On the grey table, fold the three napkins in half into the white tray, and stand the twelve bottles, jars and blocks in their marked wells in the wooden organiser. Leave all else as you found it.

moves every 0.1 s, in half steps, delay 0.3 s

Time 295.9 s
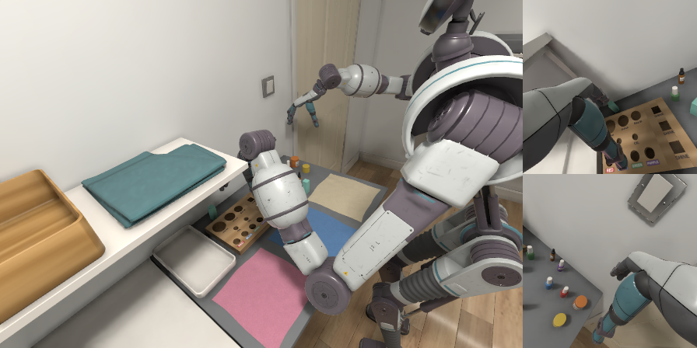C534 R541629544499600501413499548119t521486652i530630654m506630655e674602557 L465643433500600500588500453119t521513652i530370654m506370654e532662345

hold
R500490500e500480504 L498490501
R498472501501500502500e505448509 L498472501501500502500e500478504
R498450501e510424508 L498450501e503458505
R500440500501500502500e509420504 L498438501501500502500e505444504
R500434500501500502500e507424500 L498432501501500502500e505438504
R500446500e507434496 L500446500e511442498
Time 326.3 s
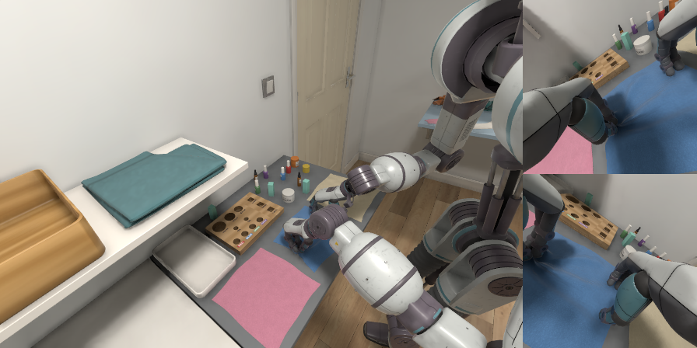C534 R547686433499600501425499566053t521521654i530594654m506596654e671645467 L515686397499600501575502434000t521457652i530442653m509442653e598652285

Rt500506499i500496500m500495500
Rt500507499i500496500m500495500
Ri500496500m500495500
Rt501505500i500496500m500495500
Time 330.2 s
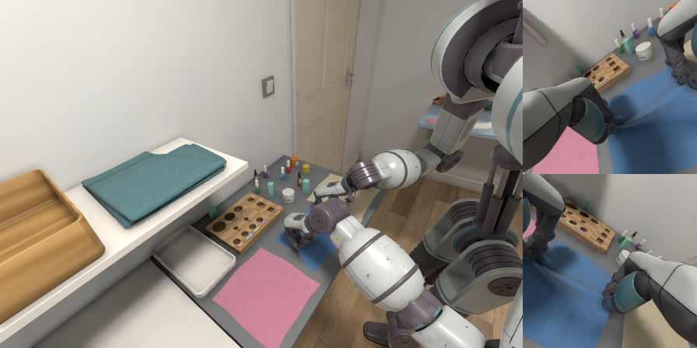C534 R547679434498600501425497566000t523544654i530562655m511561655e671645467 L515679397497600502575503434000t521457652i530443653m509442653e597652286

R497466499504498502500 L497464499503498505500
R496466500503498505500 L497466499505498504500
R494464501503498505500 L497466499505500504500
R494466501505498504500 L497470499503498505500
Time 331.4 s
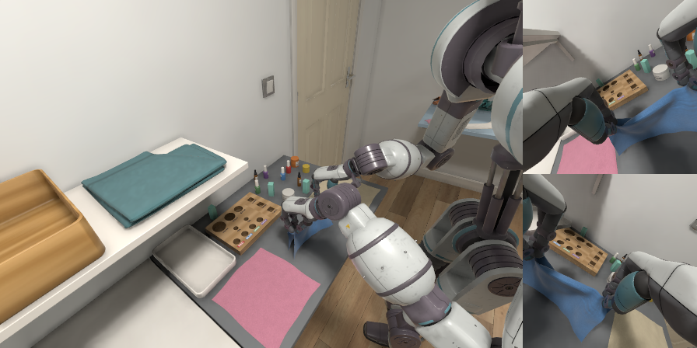C534 R540659435485598510421482558000t523544654i530562655m511562655e664644473 L511659397485598511579519442000t521457652i530443653m509442653e599652286

R482494502 L492494498505496504500
R494498501501498502500 L494496499
R498498501
hold
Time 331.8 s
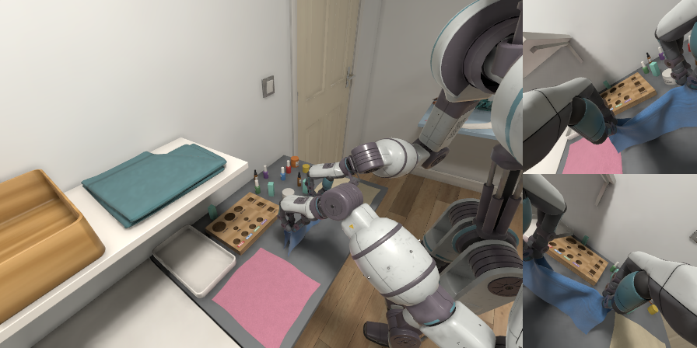C534 R535657436480597513419477554000t523544654i530562655m511562655e661644475 L509656396480597513581524446000t521457652i530443653m509442653e601653287

hold
hold
hold
hold
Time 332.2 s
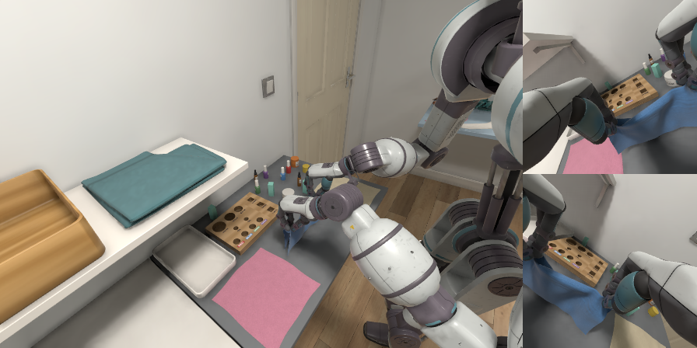C534 R535656436480597513419476553000t523544654i530562655m511562655e661644475 L508656396480597514581524446000t521457652i530443653m509442653e601653287

hold
hold
hold
hold
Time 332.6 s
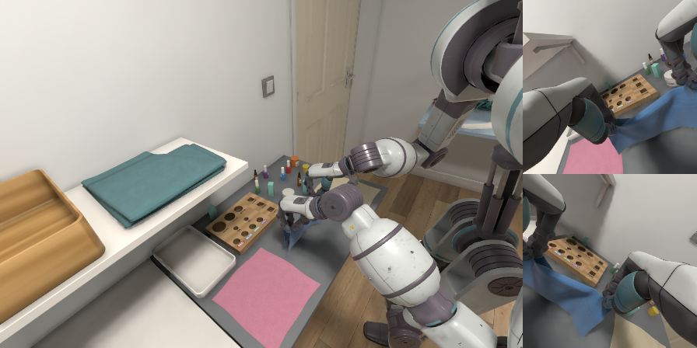C534 R535656436480597513419476553000t523544654i530562655m511562655e661644475 L508656396480597514581524446000t521457652i530443653m509442653e601653287

hold
hold
hold
hold
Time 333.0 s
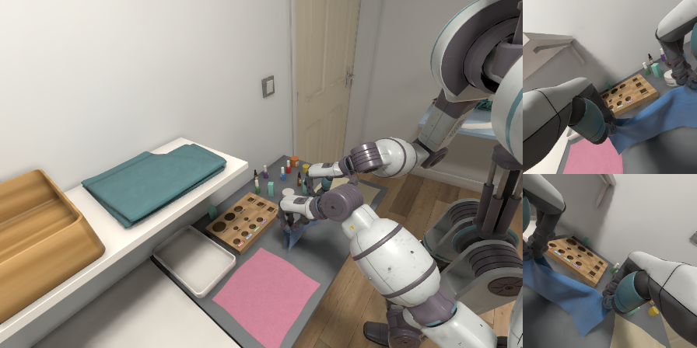C534 R535656436480597513419476554000t523544654i530562655m511562655e661644475 L508656396480597514581524446000t521457652i530443653m509442653e601653287

hold
hold
hold
hold
hold
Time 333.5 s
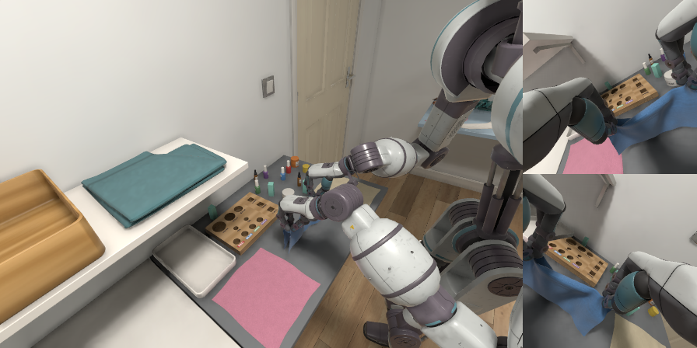C534 R535656436480597513419476554000t523544654i530562655m511562655e661644475 L508656396480597514581524446000t521457652i530443653m509442653e601653287

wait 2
R493494500502496503500 L497494495501496502500
R483488499501492506500 L492488491501492506500
R472484501503488508500 L488484488503488508500
R466480502504486510500e480488529 L485482488504486510500
R461478501505484511500e478486533 L484478486505484511500
R457480499506482513500e478486533 L482478485506482513500
R454482498506482513500 L482484483506480513500
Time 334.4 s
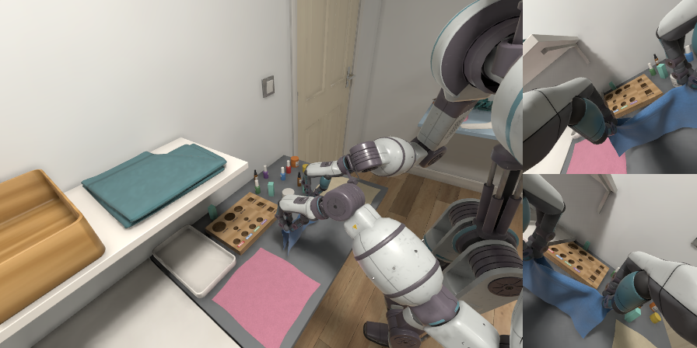C534 R531654436475596513417472548000t523544654i530562655m511562655e658643479 L506654394475596514583528452000t521456652i530443653m509442653e605653288

R452486499506482513500 L481486484506480513500
R450490498504480514500 L482488485505482511500
R447496495503480512500 L482494485503482512500e528504523
R445496494502480511500 L482498485502480511500e515502509
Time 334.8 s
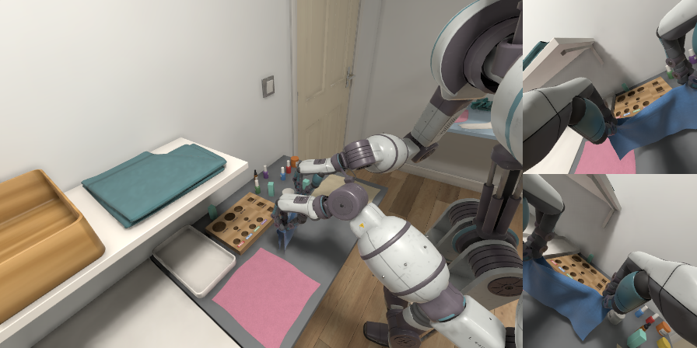C534 R521649436465593514414463536000t523544654i530562655m511562655e653640484 L502650390466593514586537465000t521456652i530443653m509442653e612655293

R444498493500480512500 L481498484502480511500e503500501
R439496493500480512500 L479496485501480513500e503500505
R438500491500480512500 L482500485500480512500e503500505
R436498492501480513500 L482498485502480511500e494500501
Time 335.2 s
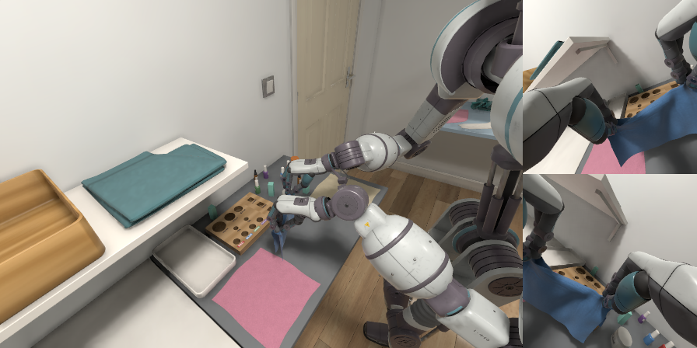C534 R509648434456589511414455522000t522544654i530562655m511561655e647638490 L498648387457590510587544478000t521456652i530443653m509442653e615655295

R438500491500480512500 L480498487502480511500e495502508
R437504490502480511500 L481504488502480511500e494504509
R435498491500480512500 L478498490502480511500e482502504
R436502492499480510500 L476500491501482509500e474502504
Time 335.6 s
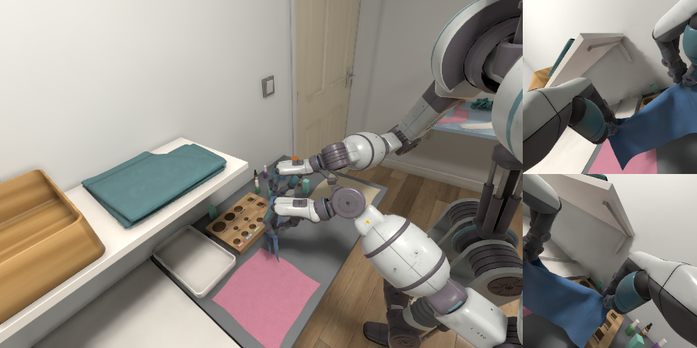C534 R496647432448585505415448510000t522544654i530562655m511561655e639636493 L493647383449586505585552491000t522456652i530443653m509442653e615655296

R435502491499482506500 L474500492500482507500e474502511
R435504491498484504500 L475504494498484504500e473504517
R434498492499484506500 L472498496498484504500e469504519
R435504491498484504500 L472504496498484504500e473504524
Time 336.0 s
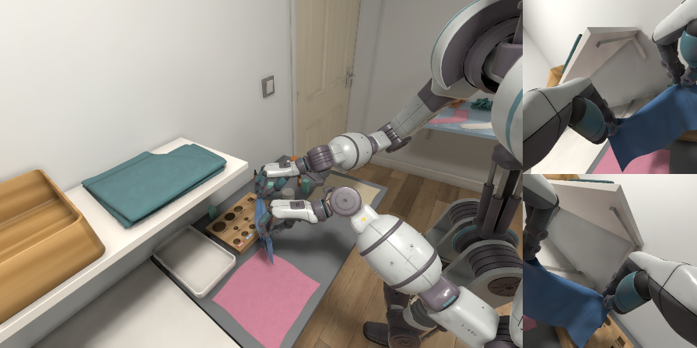C534 R482647430442581498419442497000t522544654i530562655m511561655e629633496 L488647381442582498582558503000t522456652i530443653m509442653e611656298

R435500491498484504500 L470500497498484504500t504465485e462502519
R435502491498484504500 L469502500499484503500e450500510
R434500489499484506500 L465500500499484503500e453500515
R433502487500484504500 L465500500499486503500e451498516
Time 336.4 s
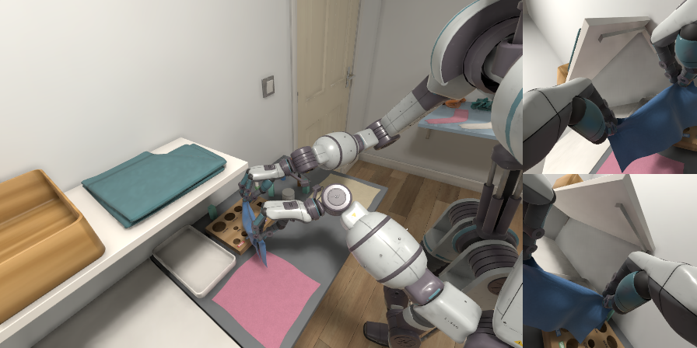C534 R468647427440580490421440489000t522544654i530561655m511561655e616629498 L482647380441580490579560512000t522456652i530443653m509442653e604656302

R434500489499484503500 L467500504499486503500e446496512
R438502491499484503500 L467502504498486504500e451496516
R444500493498486504500 L470500505498486504500e453494515
R456502494498490501500 L477500505499490503500e458492507
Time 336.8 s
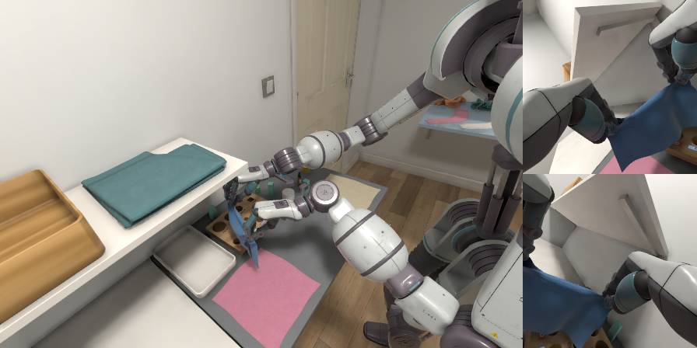C534 R454647424439578484425437480000t522544654i530561655m511561655e602624499 L475647380440578483576562520000t522456652i530443653m509442653e593656305

R471502495498492501500 L482498502501494502500e465492500
R483500496 L493500500500496500500e481496500
L500500500e493500500
hold
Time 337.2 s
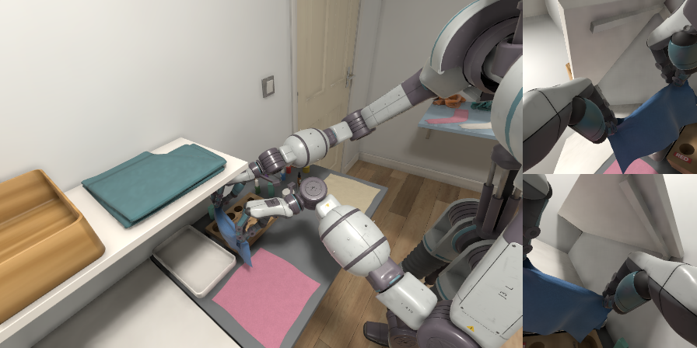C534 R443647422440577478428436474000t522544654i530561654m511561655e592617500 L469647380440577477572564526000t522456652i530443653m509442653e584654307

hold
hold
hold
hold
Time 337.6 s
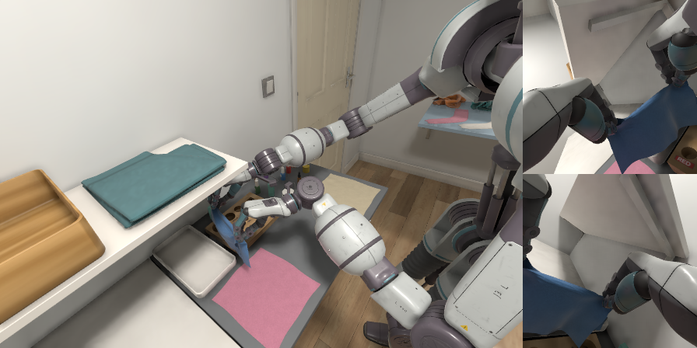C534 R442647422440576476428435473000t522544654i530561654m511561655e592617500 L469647380440577476572564527000t522456652i530443653m509442653e583654307

hold
hold
hold
hold
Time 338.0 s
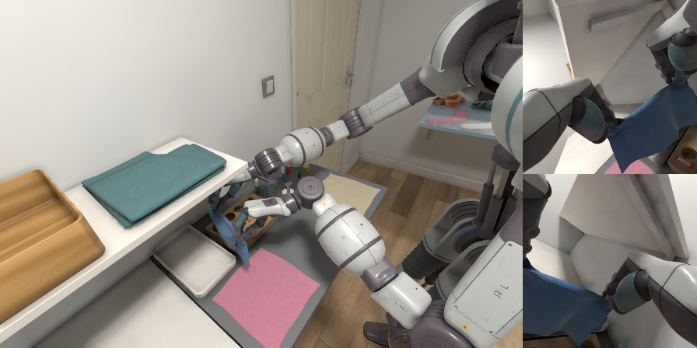C534 R442647422440576476428435473000t522544654i530561654m511561655e591617500 L469647380440577477572564527000t522456652i530443653m509442653e583654307

hold
hold
hold
hold
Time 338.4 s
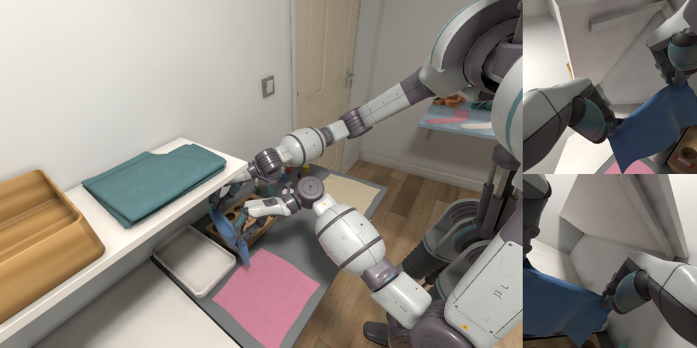C534 R442647422440576476428435473000t522544654i530561654m511561655e591617500 L469647380440577477572564527000t522456652i530443653m509442653e583654307

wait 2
R498500501 L498500501
R488500500 L492500503500498500500
R474500500501498502500 L483500506
R458500497501496502500 L475500509500496500500
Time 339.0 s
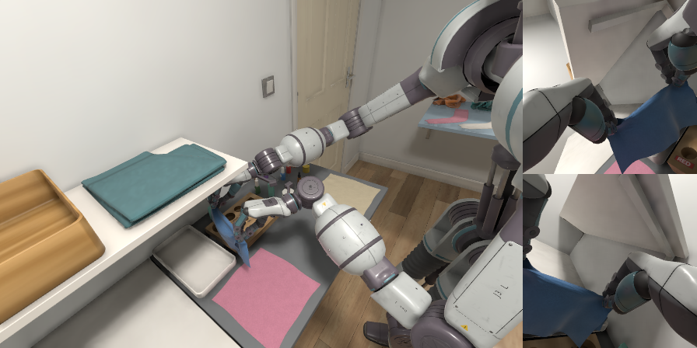C534 R442647422440576476428435473000t522544654i530561654m511561655e591617500 L469647380440577477572564527000t522456652i530443653m509442653e583654307

R450502498502494499500 L469500510500494500500e459492514
R446502496502494499500 L463500509500492500500e439484505
R442500494500494500500 L458500505500492500500e447484509
R443500488500492500500 L459502502502492499500e464490518
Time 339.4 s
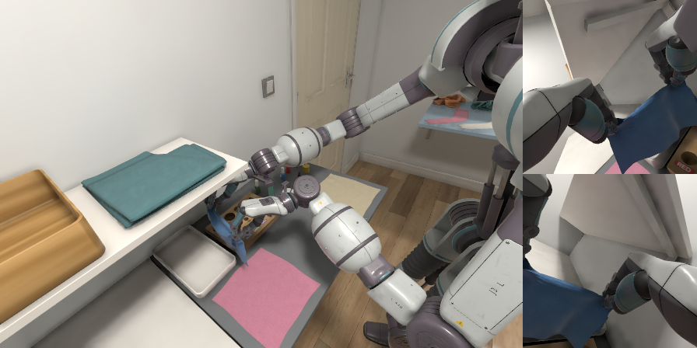C534 R436647421440576475429435472000t522544654i530561654m511561655e584613499 L465647382441577475571564529000t522456652i530443653m509442653e578654311

R445500487500492500500 L462500500502492499500e458486512
R447500486500494500500 L463500497500492500500e448480499
R446500484502494499500 L460498492500492500500e454482502
R448502480502494499500 L459502490500492500500e469488510
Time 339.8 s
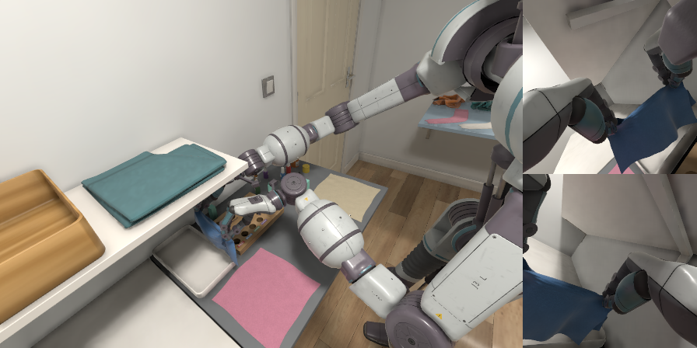C534 R424647419441576472431435468000t522544654i530561654m511561655e571605496 L457647383442577472569564534000t522456652i530443653m509442653e568651313

R448500480500494500500 L463500490500492500500
R451500478500494500500 L465500489500492500500
R453498477500494500500 L464498487500494500500
R454502475502496499500 L463502483500496500500
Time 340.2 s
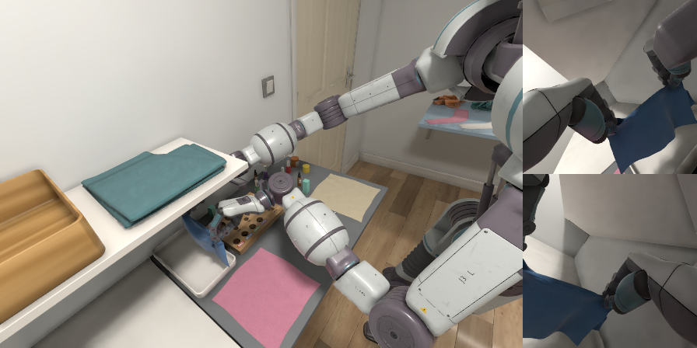C534 R413648415443577470432436464000t522544654i530561654m511561655e558597490 L448647381444576468567565537000t522456652i530443653m509442653e560648315

R454504472 L465504477502496499500
R456504466501498502500 L463504471
R457506465501498502500 L461506468500498500500
R460506466500498500500 L463508467500498500500
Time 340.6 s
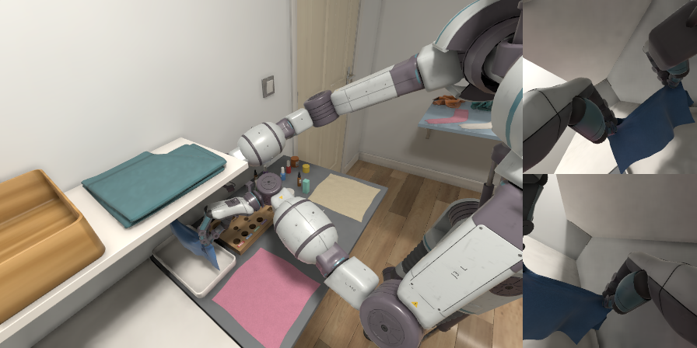C534 R403648410444577468434436461000t522544654i530561654m511561655e547590481 L441648378445576466565564540000t522456652i530443653m509442653e557646317

R464506468500498500500 L467508466500498500500
R473506475 L476506473e501500494
R481504481 L483506480
hold
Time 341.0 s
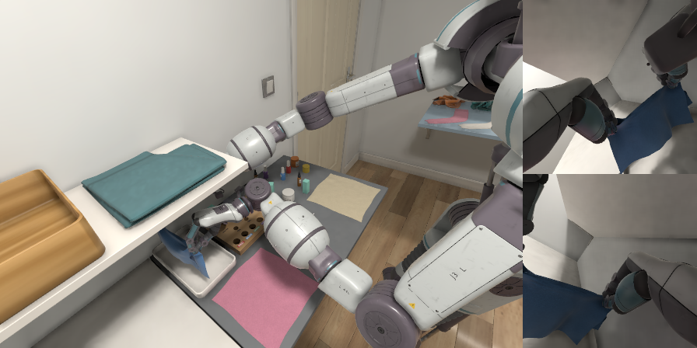C534 R395649402445576466435435460000t522544654i530561654m511561655e539587469 L432649371446577465564564542000t522456652i530443653m509442653e554644315

R497500499 L498500497
L503500501500500500500
hold
hold
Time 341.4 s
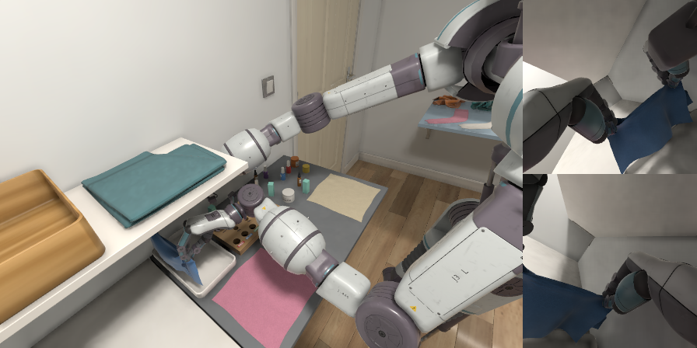C534 R391650399445576466435435460000t522544654i530561654m511561655e537587464 L429650368446577465564564542000t522456652i530443653m509442653e554644314

hold
hold
hold
hold
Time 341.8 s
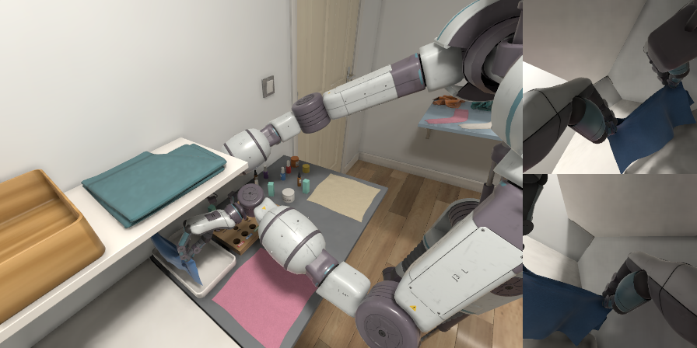C534 R391650399445576466435435460000t522544654i530561654m511561655e537587464 L429650368446577465564564542000t522456652i530443653m509442653e554644314

hold
hold
hold
hold
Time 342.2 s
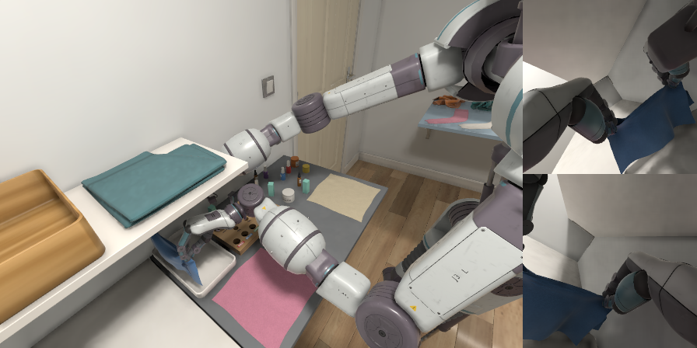C534 R391650399445576466435435460000t522544654i530561654m511561655e537587464 L429650368446577465564564542000t522456652i530443653m509442653e554644314

hold
hold
hold
hold
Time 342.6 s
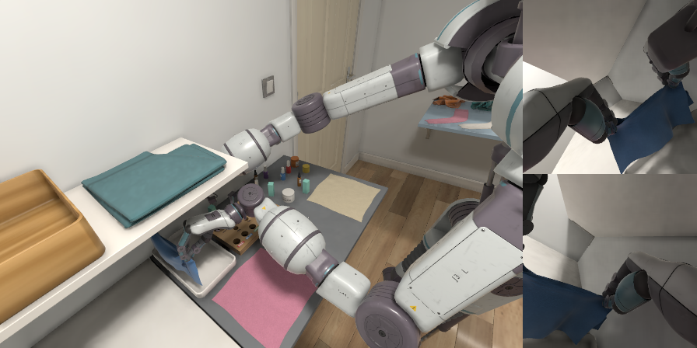C534 R391650399445576467435435460000t522544654i530561654m511561655e537587464 L429650368446577465564564542000t522456652i530443653m509442653e554644314

hold
R500502500
R499508503502500499500 L501508502
R498514504 L499514503
R498520504502502499500 L500522504
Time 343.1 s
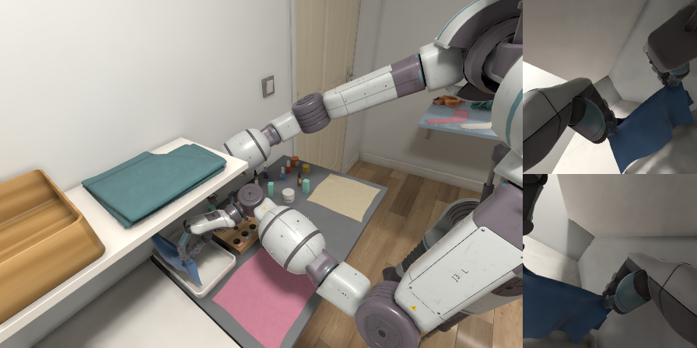C534 R391650399445576467435435460000t522544654i530561654m511561655e537587464 L429650368446577465564564542000t522456652i530443653m509442653e554644314

R498524504501502497500 L501526506501498497500
R501526506502502496500 L504528507502498496500
R504524510 L506524510502498496500
R508524514502500496500 L512526512e492498495
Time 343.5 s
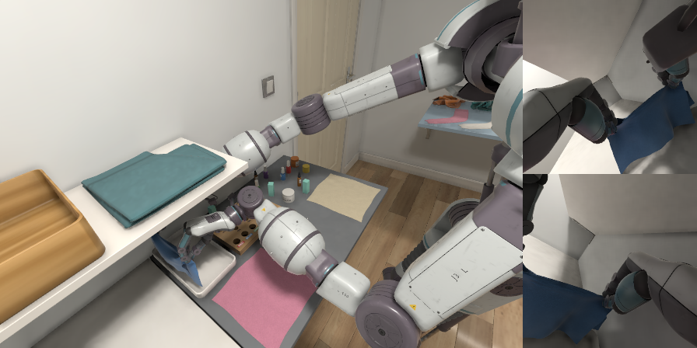C534 R391654400446577468434437460000t522544654i530561654m511561655e536588461 L429654368447577465564564543000t522456652i530443653m509442653e555645316

R512524516502500496500 L517526516502500496500e484492486
R513520520502500496500 L515522517502500496500e490494495
R514522519502500496500 L516520518504498495500e502500511
R516524518502500496500 L519524519503498493500
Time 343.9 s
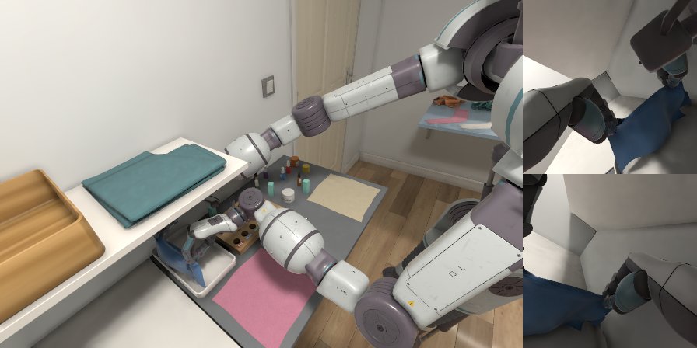C534 R393659402448579469432439459000t522544654i530561654m511561655e537589462 L431659371449579465565562544000t522455652i530443653m509442653e553644315

R516522518504500495500 L517524520
R513520520504500495500 L516522518504500495500
R512520519503500493500 L515522517505498492500
R513522518503500493500 L514522515505498492500
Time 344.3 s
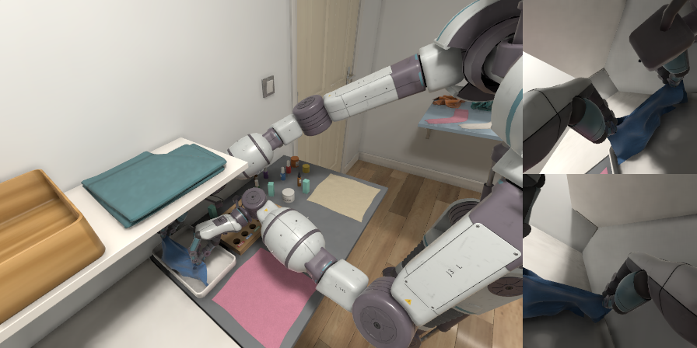C534 R396664406450581471430442458000t522544654i530561654m511561655e538589465 L434664375452581466566559546000t522455652i530443653m509442653e554645318

R512520519504500495500 L513520518504500495500
R514522519503500493500 L515522517504500495500
R515522517505500492500 L516522518503498493500
R513520518505500492500 L515522517503498493500
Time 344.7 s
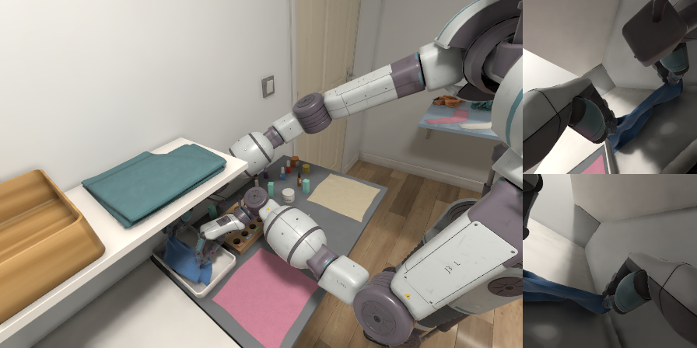C534 R399668410453584472428446457000t522545654i530561654m511561655e539588467 L437668379455584469568554549000t522455652i530443653m509442653e556646322

R513520518504500495500 L515520517503500493500
R513520520504500495500 L517522516504500495500
R514520519503500493500 L516520518506498494500
R513518520505500492500 L516520518505498492500
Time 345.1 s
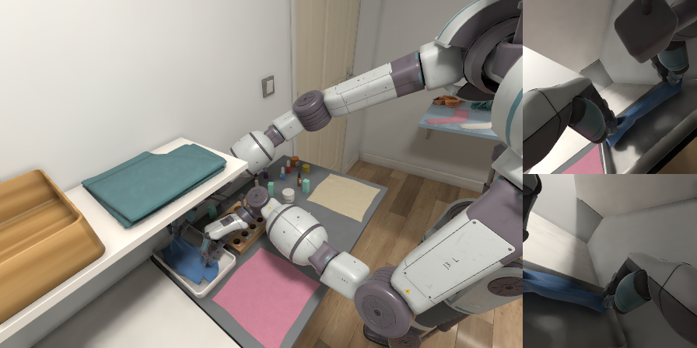C534 R402673413457587475426450456000t522545654i530561654m511561655e539587469 L440673382459586470570550551000t522455652i530443653m509442653e558647325

R513518520505500492500 L514518519503500493500
R513518518504500495500 L515518517504500495500e504502510
R512516516504500495500 L513516513504498495500
R508512514 L509512511
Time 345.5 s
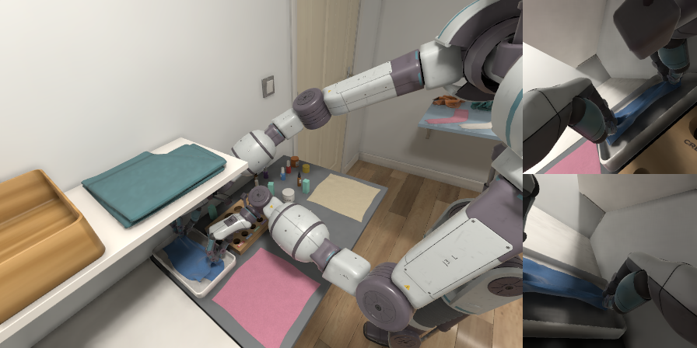C534 R405677417461589477423455454000t522545654i530561654m511561655e539585470 L443677387463589473572546553000t522455652i530443653m509442653e560647329

R504506510501500497500 L506506510501500497500
R504506507 L505504504
R501500502502500499500 L503502501502500499500
hold
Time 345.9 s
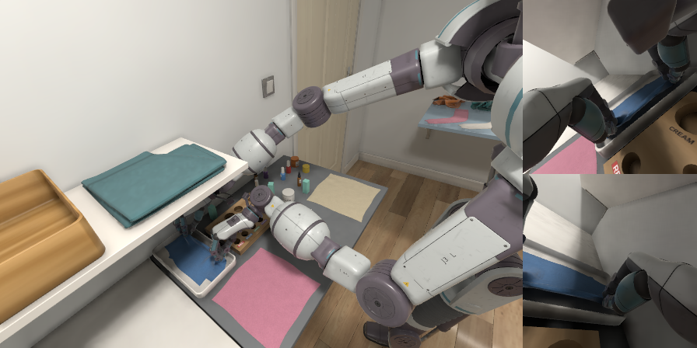C534 R407680420463590478422457454000t522545654i530561654m511561655e539584471 L445680389466590474572543554000t522455652i530443653m509442653e560647331

hold
hold
R497500499t504539482i498477488m496487493 L499498498t504467486i498520490
R496498498t502525490i499490495m496496496 L498496497t502480493i499507496m498500498
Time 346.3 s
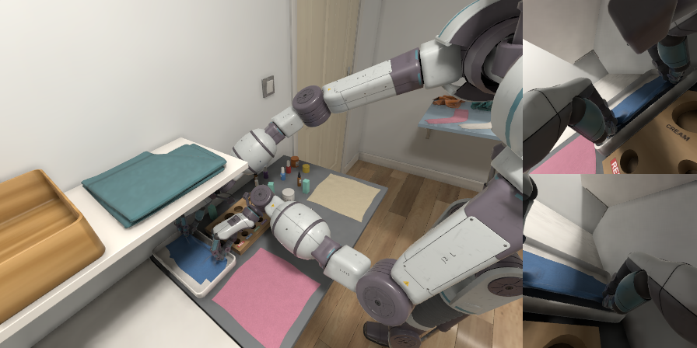C534 R408680420464591479422458453000t522545654i530561654m511561655e539584472 L446680389466591475572542554000t522455652i530443653m509442653e561648331

R495496496t501503497i500510501m497510499 L497496495t500498499i500489502m498486501
R497496495t500492499i500517501m499514499 L497498495t499509501i501481501m498481501
Rt501489500i499520501m499517500 L497498495t499513502i500481502m498481501
R498498497i499511499m499511501 L498496497t500510502i500487500m499490501
R498498497t500496501i500502499m500504501 L498496497t500503501i500495500m500497501
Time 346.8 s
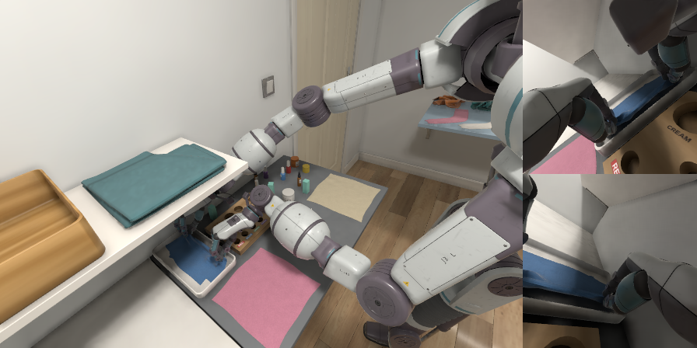C534 R407680420464591479422458453000t521548652i530567655m507567654e538583471 L445680389466591475572542554000t522452651i530436654m507434653e561648330

R498498497 L496496498t500501500
R499500498m500499500 Lm500501500
hold
hold
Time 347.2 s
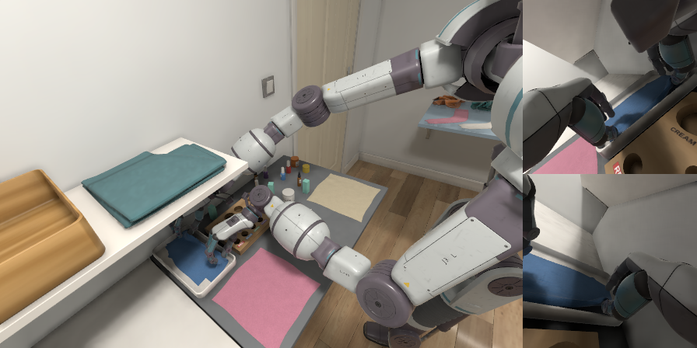C534 R406679419464591479422458453023t522536653i530580654m506580655e538583470 L445679388466591475572542554023t521464654i530420655m506420655e560647330

hold
R501490497t500499500i500501500m500502500 L501490497t500502500i500499500m500498500
R501478494 L500480496
R500464493t500495500i500505500m500505500 L500466493t500505500i500495500m500495500
R503458489t500499500i500501500m500501500 L502458492t500501500i500498500m500499500
